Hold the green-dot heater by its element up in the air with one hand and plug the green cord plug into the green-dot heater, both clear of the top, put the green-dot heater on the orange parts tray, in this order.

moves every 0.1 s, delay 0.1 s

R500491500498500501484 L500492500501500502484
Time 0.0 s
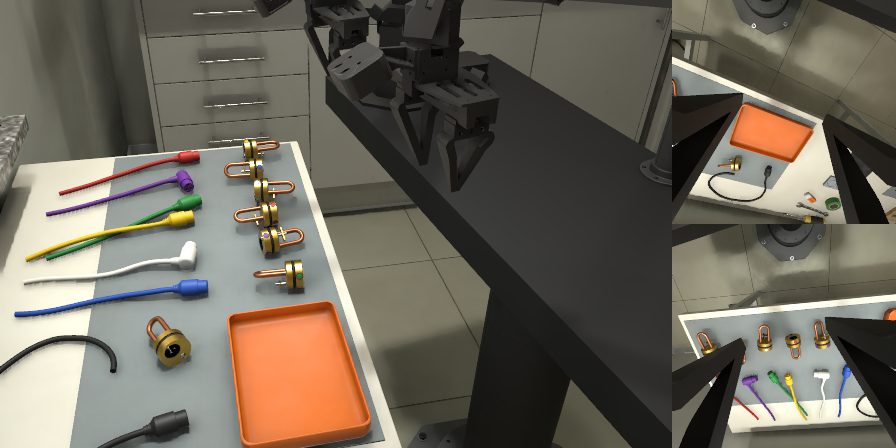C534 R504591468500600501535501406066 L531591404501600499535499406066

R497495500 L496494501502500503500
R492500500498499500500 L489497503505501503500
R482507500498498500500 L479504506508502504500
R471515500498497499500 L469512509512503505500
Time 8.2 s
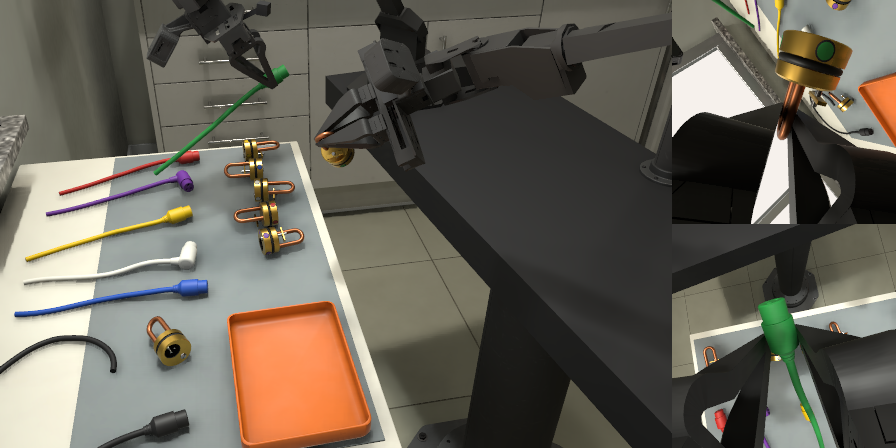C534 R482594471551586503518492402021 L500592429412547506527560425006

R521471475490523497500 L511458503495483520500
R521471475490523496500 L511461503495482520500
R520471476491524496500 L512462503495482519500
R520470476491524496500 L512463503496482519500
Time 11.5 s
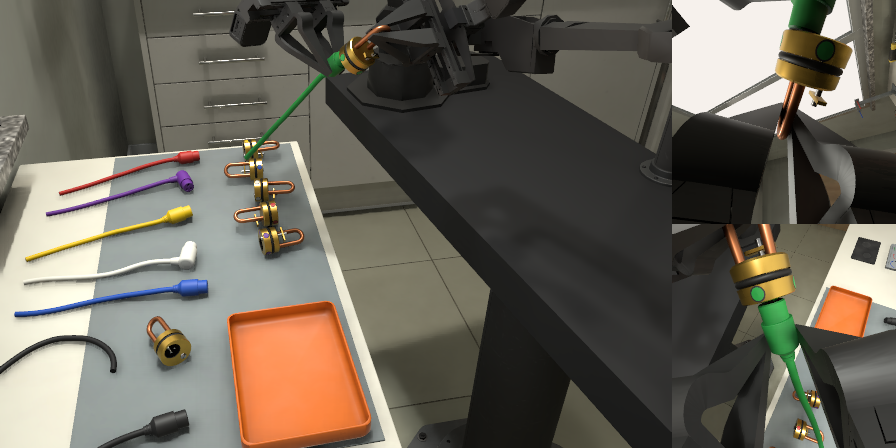C534 R504577438544569443432484428021 L514561429422482440535566434006

R506492498500499498500
R506492498
R506492498
R505491498499499499500
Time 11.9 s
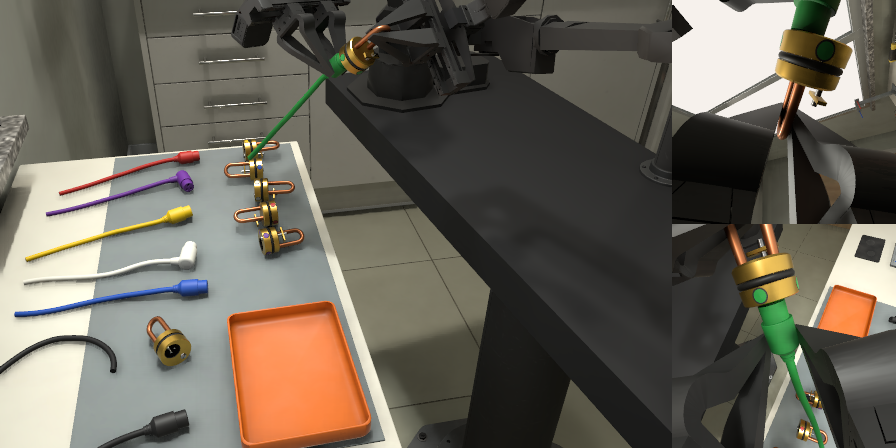C534 R505577438546569444432486428021 L514561429422482440535566434006

R506489497 L501491501
R508486496498499500500 L501493501500500502500
R509485496 L501494501
R509486496497498500500
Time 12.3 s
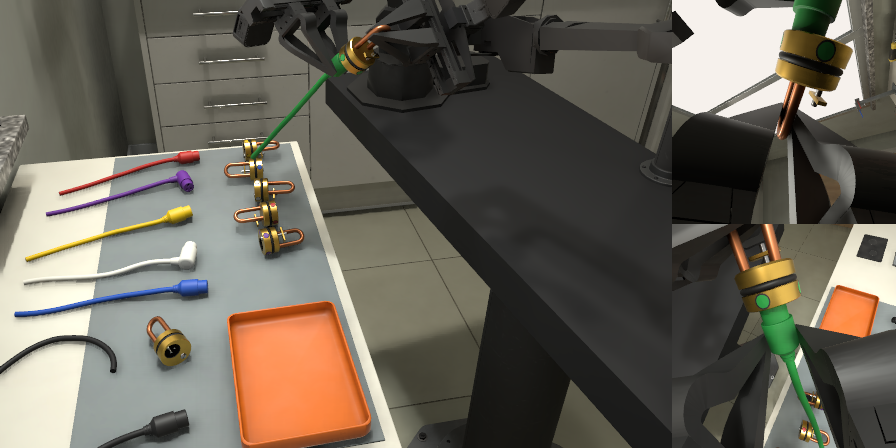C534 R505577437546569444432487428021 L514561429422482440536566434006

hold
R508487497
hold
R515479496495498499500 L500499502501501500500
R525465495492497498500 L499505503500502497500
R534454494489496497500 L497512505499503495500
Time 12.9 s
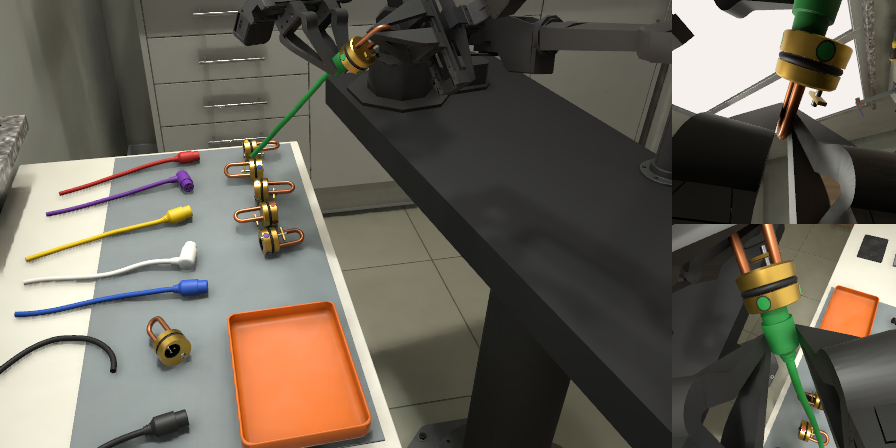C534 R506576437546569445432487427021 L514560429422481440536566434006

R541446494487495496500 L495519507498503494500
R545440494486494496500 L494524508497503493500
R548436494485494496500 L494527509497503493500
R546436495 L494528509
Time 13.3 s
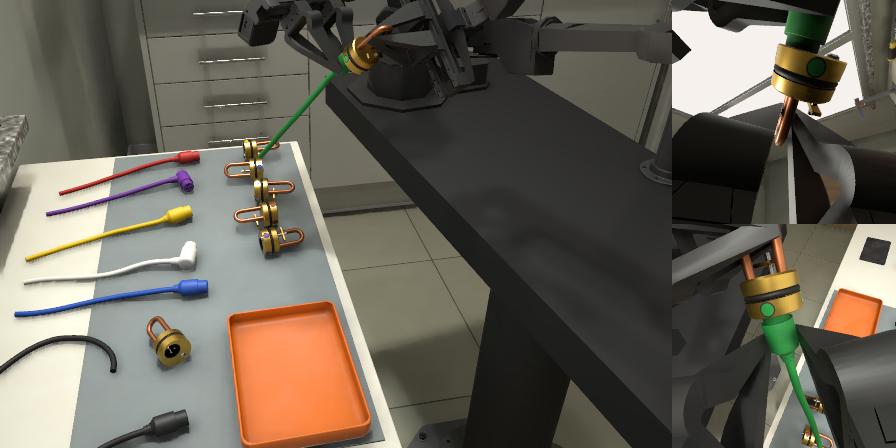C534 R508576436548568445432489427021 L513562429422483440537565433006

R544436496484493498500
hold
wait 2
R547434495484494497500 L495530511496504492500
R549432494484495496500 L496532513495504490500
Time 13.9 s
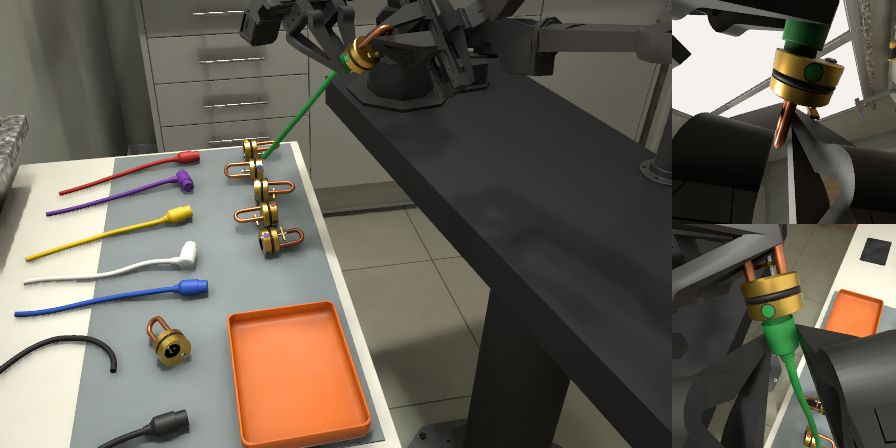C534 R508575436548568445432489428021 L513562429422483440537565433005

R550431493485495495500 L495531511
R549431494485496494500 L495529509495502491500
R547431495484495495500 L496528510497503493500
R544432497483493496500 L496528510498503494500
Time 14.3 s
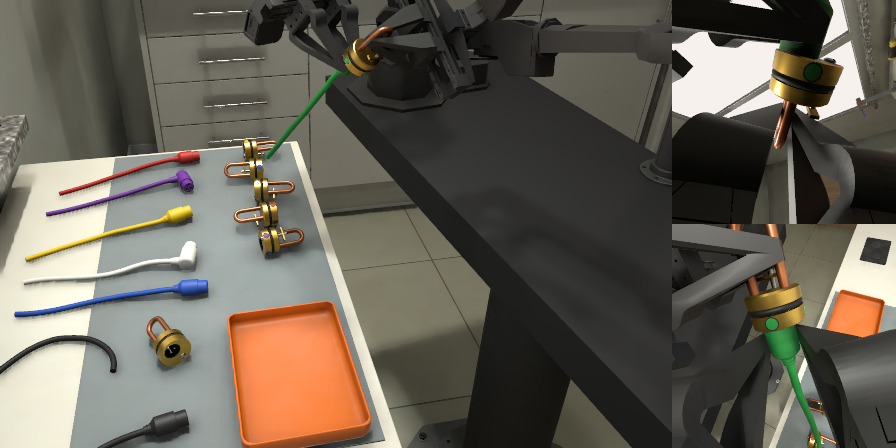C534 R509575436548568444430491429021 L513562429421483441538562432005

R545433498 L496528511
R545434498484493497500 L496529511497503493500
R545435498
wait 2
R534448498488495498500 L497517507498503495500
R523460498491497499500 L498506502499502498500
R514471500494498500500 L500495499501501500500
R505482501496499500500 L502485496502500502500
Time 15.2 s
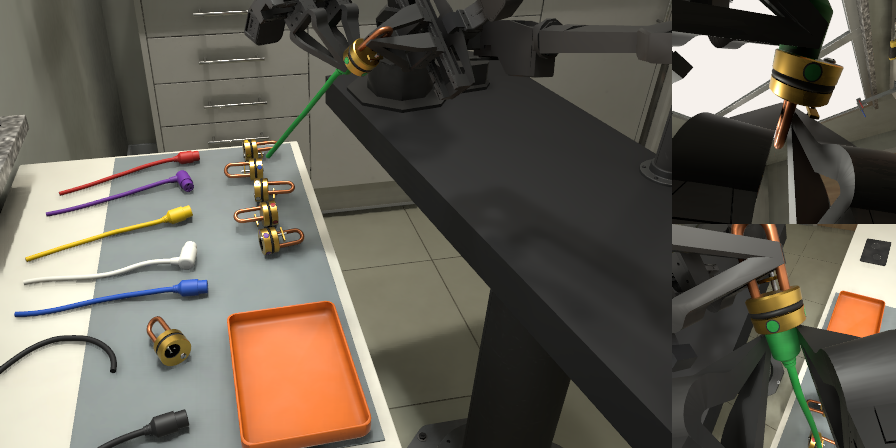C534 R509574436548567444430491429021 L513562429421482441537563431005

R499489502498500501500 L503478494504500503500
R495494503499501501500 L504473492504500505500
R494496504500501501500 L505472492
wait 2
R498490502499501501521 L503477493504500503500
R501485502497500501500 L502481494503500503500
R500476504496500501500 L502482495503500502500
R499468508494500501500 L502482494
